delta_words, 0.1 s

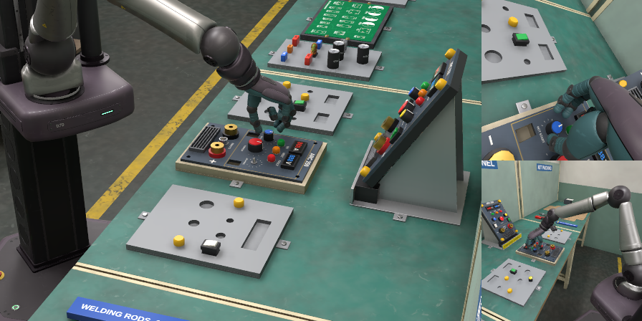R 63 811 1505, 0 100 2, 93 -1 36, 30, tips 15 25 124, 24 69 125, 7 70 126, -10 40 66, -21 39 59. Base. Camera 870, 0 51 86, 100 0 0

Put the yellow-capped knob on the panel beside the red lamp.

R left 4 up 13 away 42 ccw 10 open 1t500500500i500500500m500500500r500501500l500500500
